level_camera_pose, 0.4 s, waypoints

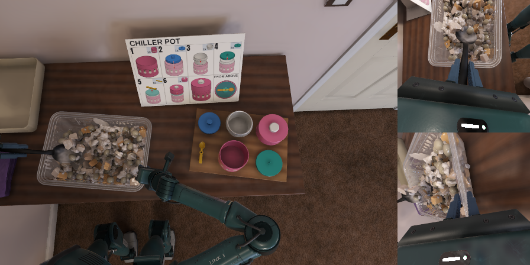R -205 957 120, -52 77 37, 81 58 -6, 16. L -599 855 168, 59 79 16, -21 34 -92, 19. Base. Camera 1904, 0 97 26, 100 0 0
R449739280448577537581558494016 L350714292559579516479534408019 B500500500

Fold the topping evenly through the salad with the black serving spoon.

R449739280448577538582558495000 L360702298525593526456535417009
